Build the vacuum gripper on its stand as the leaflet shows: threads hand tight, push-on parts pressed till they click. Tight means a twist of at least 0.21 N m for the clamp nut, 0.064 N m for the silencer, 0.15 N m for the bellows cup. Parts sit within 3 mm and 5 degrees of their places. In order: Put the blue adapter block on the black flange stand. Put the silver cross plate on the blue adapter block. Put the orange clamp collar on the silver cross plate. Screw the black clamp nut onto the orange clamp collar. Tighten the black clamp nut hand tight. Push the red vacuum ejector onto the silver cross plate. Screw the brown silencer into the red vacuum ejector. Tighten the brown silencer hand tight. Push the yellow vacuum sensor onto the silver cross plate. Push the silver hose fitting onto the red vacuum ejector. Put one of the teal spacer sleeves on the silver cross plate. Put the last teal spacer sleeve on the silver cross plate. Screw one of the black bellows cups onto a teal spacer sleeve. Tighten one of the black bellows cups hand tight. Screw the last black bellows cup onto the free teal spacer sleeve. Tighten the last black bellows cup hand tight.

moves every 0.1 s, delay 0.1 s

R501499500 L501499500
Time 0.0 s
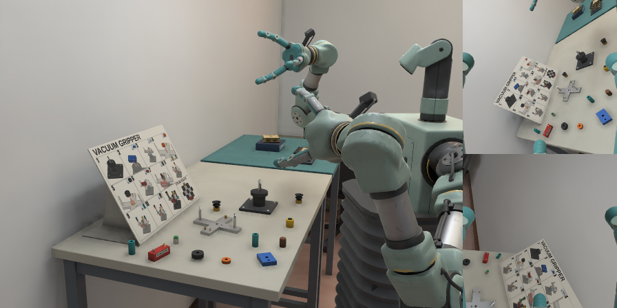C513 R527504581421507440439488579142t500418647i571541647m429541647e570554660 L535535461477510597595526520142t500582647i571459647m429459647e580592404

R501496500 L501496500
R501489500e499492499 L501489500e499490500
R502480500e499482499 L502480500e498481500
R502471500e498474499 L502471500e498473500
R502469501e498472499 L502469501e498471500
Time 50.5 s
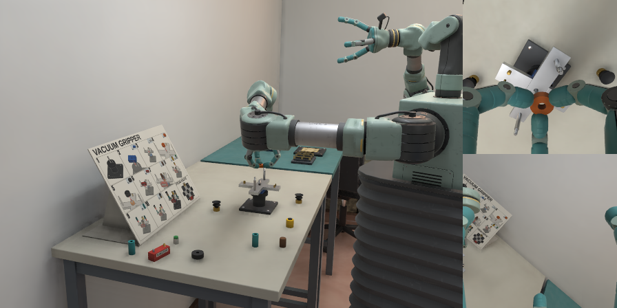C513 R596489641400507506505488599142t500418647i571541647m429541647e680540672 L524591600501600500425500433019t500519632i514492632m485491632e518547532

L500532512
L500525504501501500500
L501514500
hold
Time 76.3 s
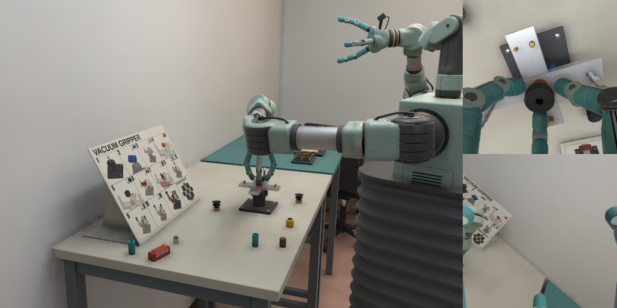C513 R596489641400507506505488599142t500418647i571541647m429541647e680540672 L523602607500600500491500400037t500527646i523487646m477487646e521552536

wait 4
L500499498
L499499497
hold
hold
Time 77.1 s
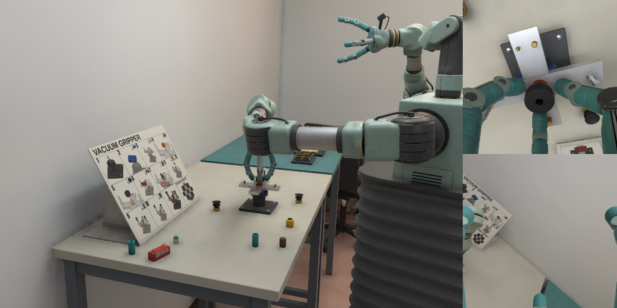C513 R596489641400507506505488599142t500418647i571541647m429541647e679540672 L523602607500600500493500400037t500527646i523487646m477487646e521552536

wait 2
Lt500495500i496502500m504502500
hold
Lt500495500m504502500
Lt500495500i501500500m504502500
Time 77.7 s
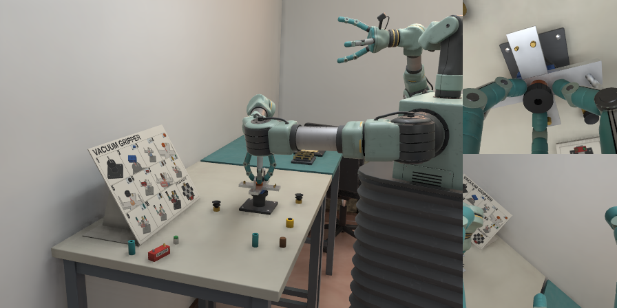C513 R596489641400507506505488599142t500418647i571541647m429541647e679540672 L523602606500600500493500400031t500522646i521488647m480488647e521552536

Lt500496500m500501500
Lt500498500
Lt500496498i493504498m507504497
Lt500492496i486508495m514508494
Lt500488494i482510492m518510491
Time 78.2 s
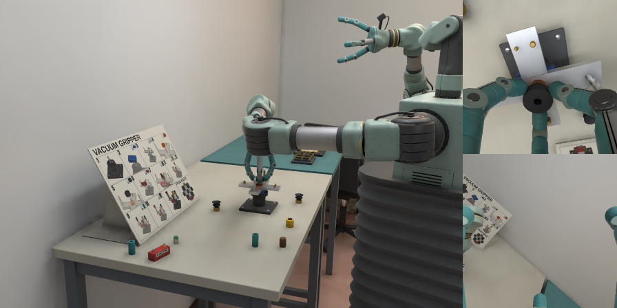C513 R596489641400507506505488599142t500418647i571541647m429541647e679540672 L523603606500600500493500400026t500519646i520489646m482489646e521552536

Lt500490495i486508493m515508492
Lt500492496i489506495m512507494
hold
L501499498500513500500t500492497m511507495
L501499498500535500500
L500499498500557500500e500490501
L500499498500569500500
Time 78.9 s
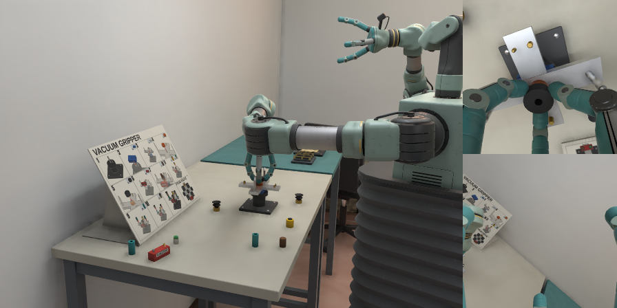C513 R596489641400507506505488599142t500418647i571541647m429541647e679540672 L523603606500600500481500402026t500519646i519488646m481490647e520552536

L500499498500574500500
L501499498500575500500t500491496i489508494m515506493
L501499498500575500500t500490495i487509493m517507492
L501499498500575500500t500488495i486510493m519508491
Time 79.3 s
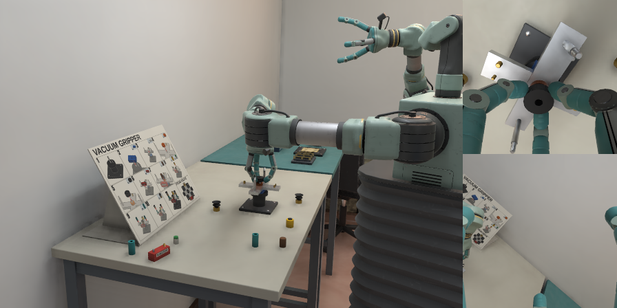C513 R596489641400507506505488599142t500418647i571541647m429541647e680540672 L523603607500600500416500446026t500519646i519488646m480490647e520547536

L501499498500575500500
L501499498500575499500i487510493
L501499498500575499500e502491504
L501499497500575499500
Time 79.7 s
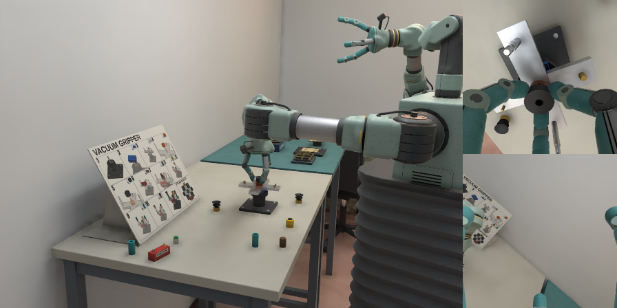C513 R596489641400507506505488599142t500418647i571541647m429541647e680540672 L523603607500600500407500537025t500519646i518489646m481491646e520541536

L501499497500576500500
L501499497500576500500
L500499497500575500500
L500499497500575500500
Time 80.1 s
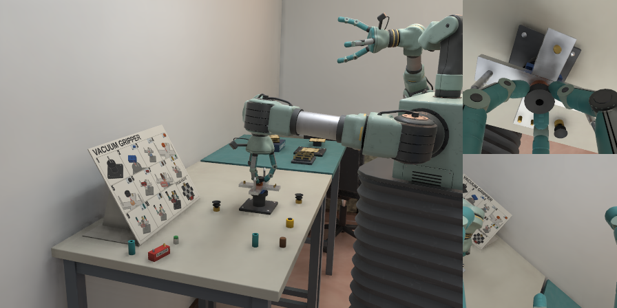C513 R596489641400507506505488599142t500418647i571541647m429541647e680539672 L523603607500600500468500595025t500519646i519490646m481491646e521537536

L500499497500575500500
L500499497500575500500t499487494m518506491
L500499497500575500500
L499499497500575500500
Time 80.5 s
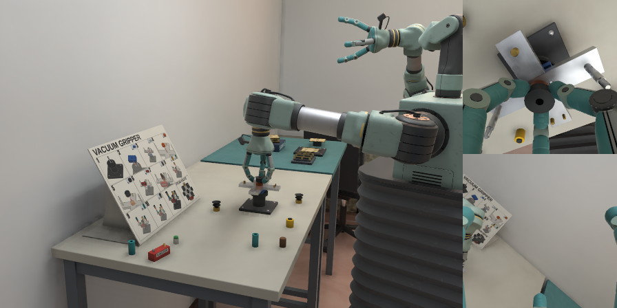C513 R596489641400507506505488599142t500418647i571541647m429541647e679539672 L523603607500600500540500592025t500520647i519490646m481491646e521535536

L499499497500576500500
L499499497500576500500
L499499497500575500500
L499499498500575500500t499487494m516508492e502498503
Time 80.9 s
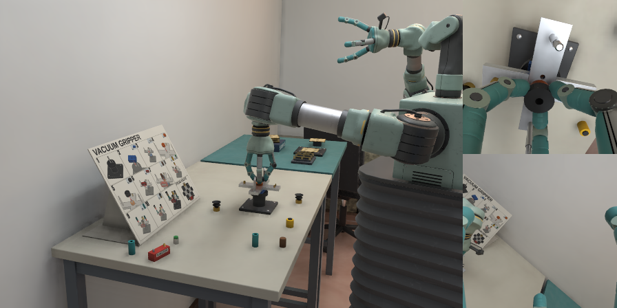C513 R596489641400507506505488599142t500418647i571541647m429541647e679539672 L523603607500600500595500530025t500520646i520490646m482490646e522532537

L499499498500575500500
L499499498500575500500
L499499498500563500500
L500499498500540500500
